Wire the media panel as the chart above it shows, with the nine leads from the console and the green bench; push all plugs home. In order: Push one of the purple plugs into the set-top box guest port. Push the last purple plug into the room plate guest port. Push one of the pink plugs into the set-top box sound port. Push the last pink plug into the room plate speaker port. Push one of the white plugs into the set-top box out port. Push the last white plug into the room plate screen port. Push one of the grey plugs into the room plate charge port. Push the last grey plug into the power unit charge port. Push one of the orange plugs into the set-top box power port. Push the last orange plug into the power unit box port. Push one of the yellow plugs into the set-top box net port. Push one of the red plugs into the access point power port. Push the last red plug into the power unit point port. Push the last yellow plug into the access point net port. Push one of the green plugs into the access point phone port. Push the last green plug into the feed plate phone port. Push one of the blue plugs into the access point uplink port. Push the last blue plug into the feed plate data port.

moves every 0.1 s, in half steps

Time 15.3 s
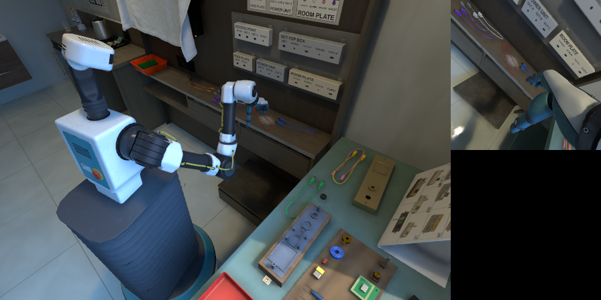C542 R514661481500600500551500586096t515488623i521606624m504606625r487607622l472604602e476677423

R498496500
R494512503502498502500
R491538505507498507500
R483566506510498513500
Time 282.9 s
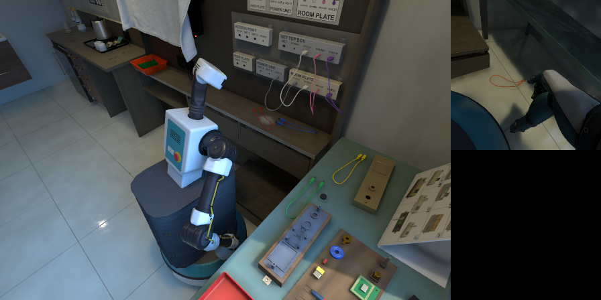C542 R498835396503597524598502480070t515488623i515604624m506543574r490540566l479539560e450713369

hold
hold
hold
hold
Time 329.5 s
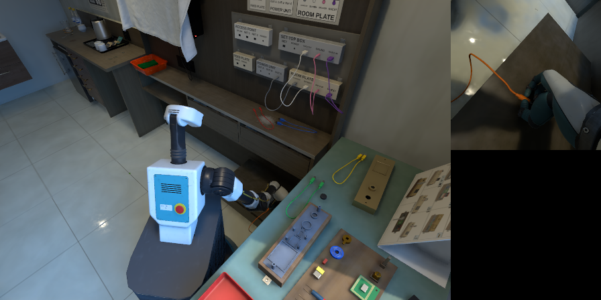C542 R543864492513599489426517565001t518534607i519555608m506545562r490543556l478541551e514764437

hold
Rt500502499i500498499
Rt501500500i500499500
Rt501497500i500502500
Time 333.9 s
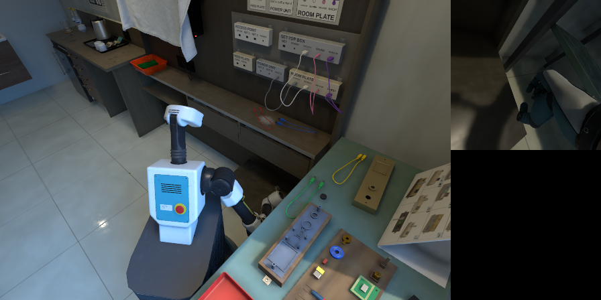C542 R574844464504600499600496492013t517527606i517567608m506543574r490540566l479539559e513766399

R491520473539548490500
R489522473539546491500
R487522475540546493500
R487522477536542496500
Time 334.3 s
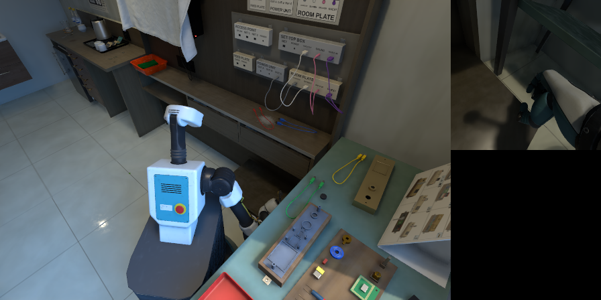C542 R573849459514596523591497459013t517527606i517567608m506543574r490540566l479539559e508768395

R488518483532536498500
R491510489522526498500
R495502494510512499500
R498498498
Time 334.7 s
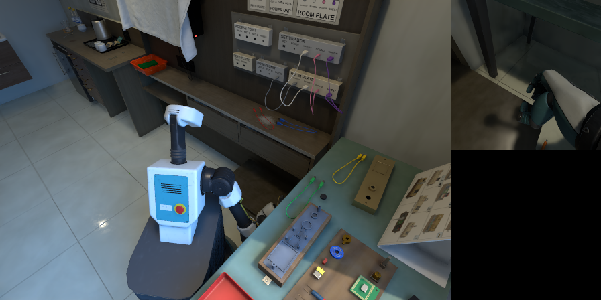C542 R571852457520591535582504442013t517527606i517567608m506543574r490540566l479539559e505768394

hold
R500496498500500500500
B500501500
B505506499
B512517498
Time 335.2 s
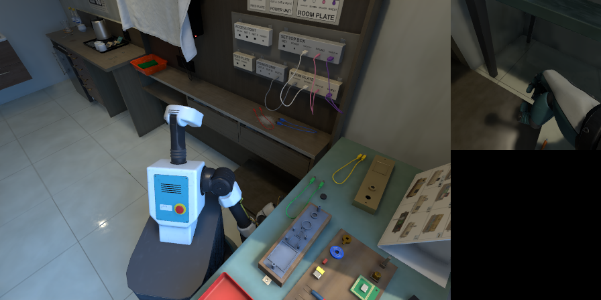C542 R571852458520591535582504442013t517527606i517567608m506543574r490540566l479539559e505768394

B521528496
B527538494
B532544493
B535547493
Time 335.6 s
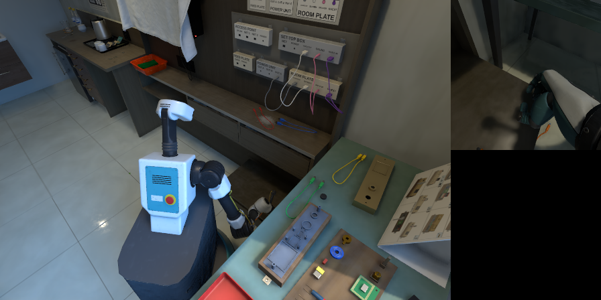C542 R558852469521591535581504441013t517527606i517567608m506543574r490540566l479539559e491768406

B534547493
B531543494
B527537494
B520527496
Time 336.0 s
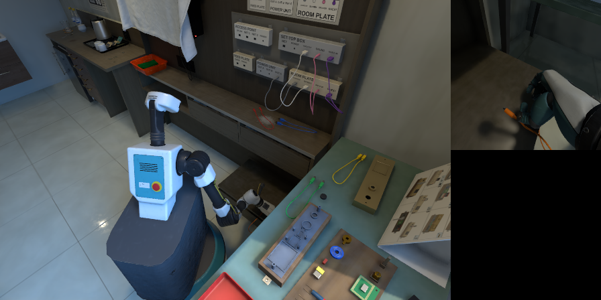C542 R543852483522591534580504439013t517527606i517567608m506543574r490540566l479539559e475768422

B512516498
hold
hold
hold
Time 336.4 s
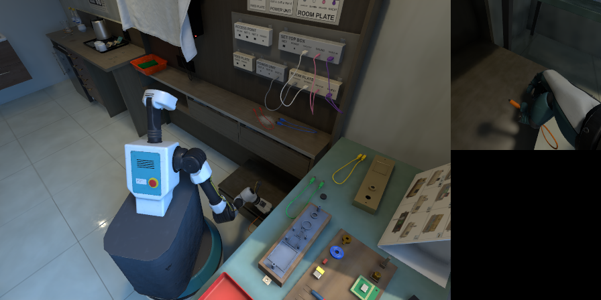C542 R540852486522591534579504439013t517527606i517567608m506543574r490540566l479539559e472768425

hold
hold
hold
hold
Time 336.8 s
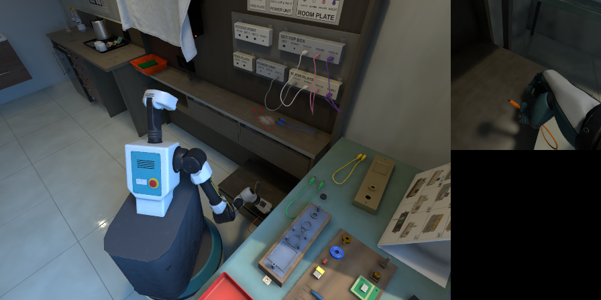C542 R540852486522591534579504439013t517527606i517567608m506543574r490540566l479539559e472768425

R496510502500512500500
R495524507500526500500
R495536513498532500500
R498540514498530500500
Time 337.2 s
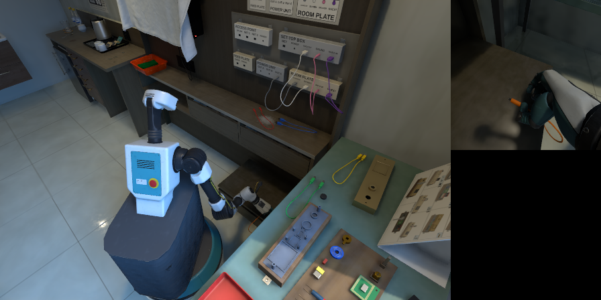C542 R540857487526592531570504429013t517527606i517567608m506543574r490540566l479539559e470771434

R500540514500520500500
R503534510500510500500
R507524507
R505512506500502500500
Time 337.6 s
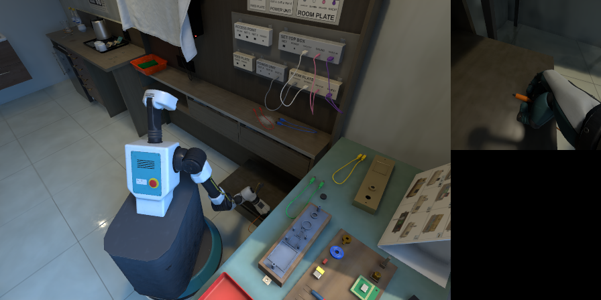C542 R541865489529592528563504422013t517527606i517567608m506543574r490540566l479539559e469773446

R502504502
hold
Ri500501502
hold
hold
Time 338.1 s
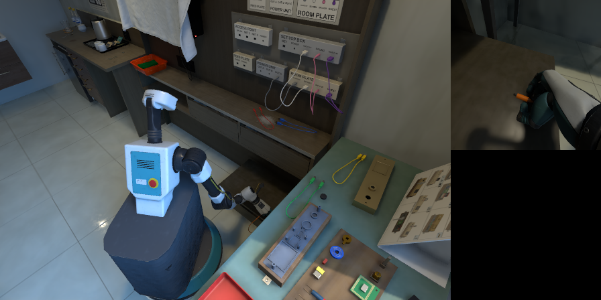C542 R541865489529592527562503422013t518527606i518566606m506543574r490540566l479539559e469773448

Ri499502503
R498502502t500505500i500497502
R500502504
R500502504i500496501
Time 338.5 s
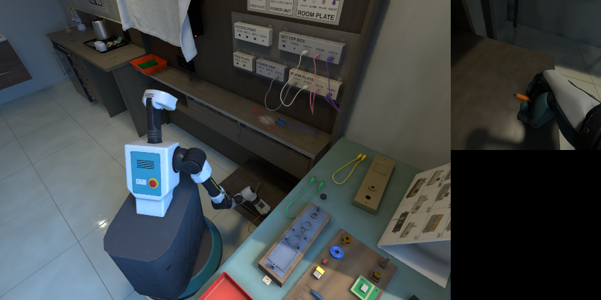C542 R541865489529592527562503422008t518530606i518564607m506543574r490540566l479539559e469773448

Rt500502500i500496501
R498498502t500502500
R496488502t500498500i500497501
R496474500t500496500i500496501
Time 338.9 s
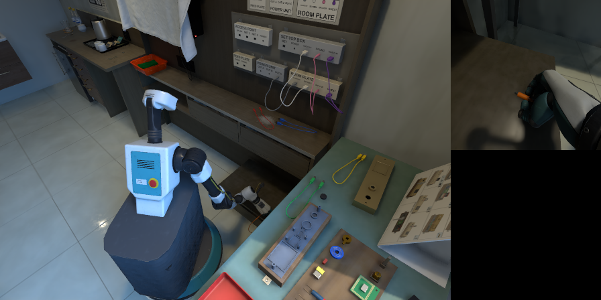C542 R541865490529592527562503422004t518532606i518561607m506543574r490540566l479539559e469773448

R498458496i501495500
R497450494i501495500
R495450494i501495500
R496462496i500495500
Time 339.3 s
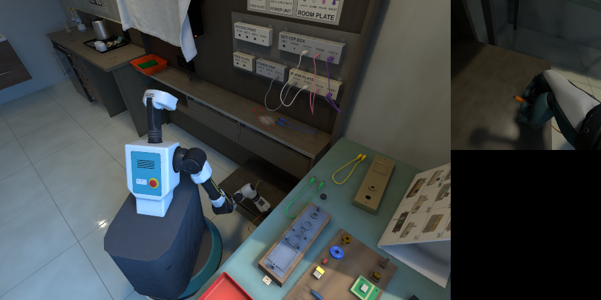C542 R541856489529592528562504422005t518528606i519554608m506543574r490540566l479539559e470772439

Rt500502500i500499499
Rt500506499i500497498m500500498r500500498l500500499
R500496500t500505500i500499500m500500501r500499500l500499500
Rt500505501r500500501
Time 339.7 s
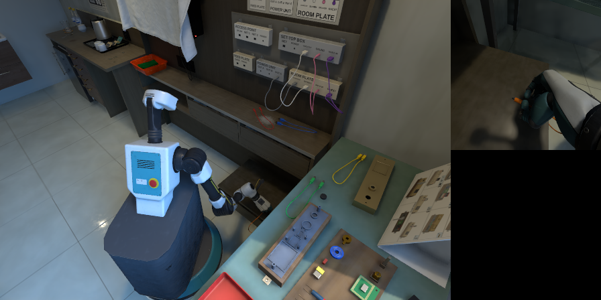C542 R540854489529592527562504422000t518532606i519551607m507543573r490540565l479539559e470772438

Rt500504501r500500501l500500501
Rt500505500
Rt500492501i498515500
Rt500490501
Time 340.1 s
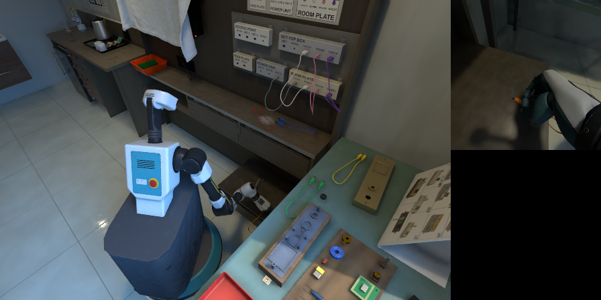C542 R540854489529592528562504422000t518536607i519555608m507543575r490540566l479539560e470772438

hold
Rt500497499
hold
hold
R500504498500502500500
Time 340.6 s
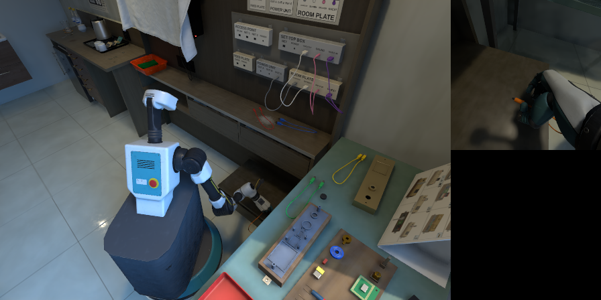C542 R540854489529592528562504422012t518527607i517567608m507543575r490540566l478539560e470772438

R502520498500504500500
R504534500500506500500
R504540500500506500500
R504538500502506498500
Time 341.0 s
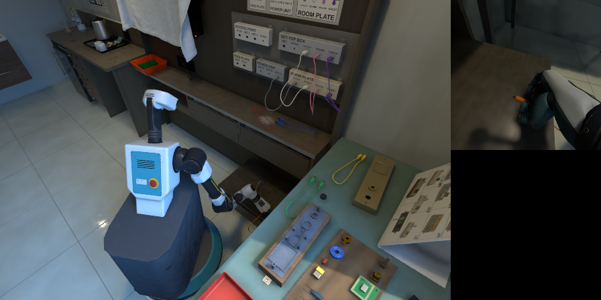C542 R541860489529592527560504420012t518527607i517567608m507543575r490540566l478539560e469773444

R504528502
R504514502
R500504502500500500500
hold
